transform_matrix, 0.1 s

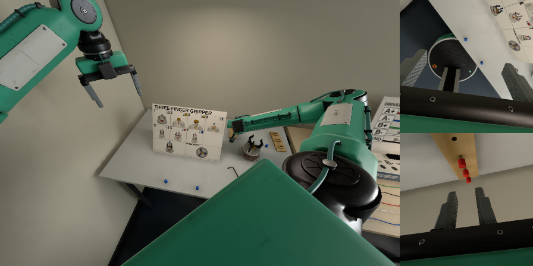R 521 -609 90, 51 -55 -66, 74 67 2, 26. L 579 -51 469, 0 0 -100, 0 -100 0, 110. Base. Camera 121 -48 706, 56 -39 -73, -57 -82 0
right matrix: -0.435 0.739 0.514 0.521 0.496 0.673 -0.548 -0.609 -0.751 0.017 -0.660 0.090; gripper: 0.026
left matrix: 1.000 0.000 -0.002 0.579 0.000 -1.000 0.003 -0.051 -0.002 -0.003 -1.000 0.469; gripper: 0.110
base: 0.000 0.000 0.000

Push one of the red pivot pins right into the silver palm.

right matrix: -0.428 0.721 0.545 0.520 0.444 0.693 -0.569 -0.607 -0.788 -0.001 -0.616 0.068
left matrix: 1.000 0.000 -0.001 0.579 0.000 -1.000 0.002 -0.051 -0.001 -0.002 -1.000 0.469
